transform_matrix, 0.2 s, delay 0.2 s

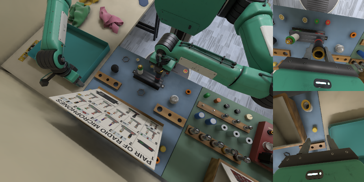R 725 -295 149, 1 -1 -100, 0 -100 1, 58. L 445 54 149, 0 0 -100, 3 100 0, 39. Base. Camera 766 139 745, -26 -21 -94, -53 84 -4
right matrix: 1.000 -0.001 0.009 0.725 -0.001 -1.000 -0.009 -0.295 0.009 0.009 -1.000 0.149; gripper: 0.058
left matrix: -1.000 0.029 0.005 0.445 0.029 1.000 0.005 0.054 -0.005 0.005 -1.000 0.149; gripper: 0.039
base: 0.000 0.000 0.000

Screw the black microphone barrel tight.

right matrix: 1.000 -0.001 0.009 0.725 -0.001 -1.000 -0.008 -0.295 0.009 0.008 -1.000 0.149
left matrix: -0.597 0.802 0.004 0.446 0.802 0.597 0.008 0.054 0.004 0.008 -1.000 0.149; gripper: 0.000
